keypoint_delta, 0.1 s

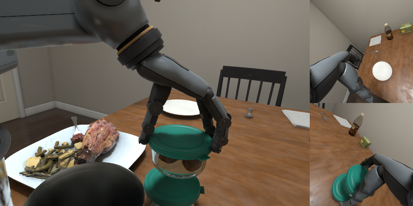R 47 149 290, 3 100 -2, 100 -3 4, 95, tips 15 -10 123, 29 101 125, 6 102 124, -17 95 121. L -47 -139 785, 0 100 0, -96 0 -29, 96, tips 17 13 122, 29 -106 123, 6 -107 125, -18 -107 121. Camera 294, 1 31 95, 100 -4 0

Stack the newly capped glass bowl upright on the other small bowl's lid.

R498510504513500502484501501t502525504i499485503m500490500r500498500 L500500500
